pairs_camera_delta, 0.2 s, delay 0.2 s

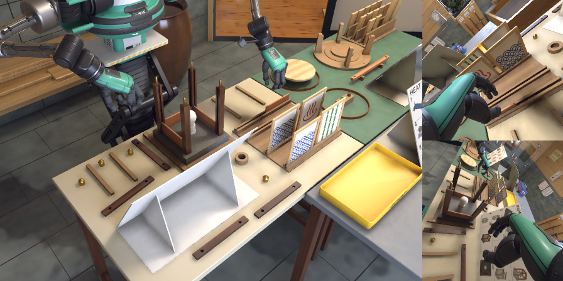R -244 -97 1081, -2 73 68, 96 -18 22, 38, tips 15 21 124, 24 73 125, 6 73 125, -10 40 66, -21 39 59. L 227 -212 1473, -1 74 68, -66 -51 55, 24, tips 15 -28 125, 24 -66 126, 6 -66 125, -10 -40 66, -21 -39 59. Base. Camera 980, 1 -74 -67

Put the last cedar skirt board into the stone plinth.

R: position x=+0 y=+0 z=+0 grip=+1 thumb thumb_x=+0 thumb_y=+0 thumb_z=+0 index index_x=+0 index_y=+0 index_z=-1 middle middle_x=-1 middle_y=+0 middle_z=-1 ring ring_x=+0 ring_y=+0 ring_z=+0 little little_x=+0 little_y=+0 little_z=+0 | L: position x=+24 y=+32 z=+51 rotation rx=+0.5 ry=+0.0 rz=-0.1 grip=+1 thumb thumb_x=+0 thumb_y=+1 thumb_z=-1 ring ring_x=+0 ring_y=+0 ring_z=+0 little little_x=+0 little_y=+0 little_z=+0
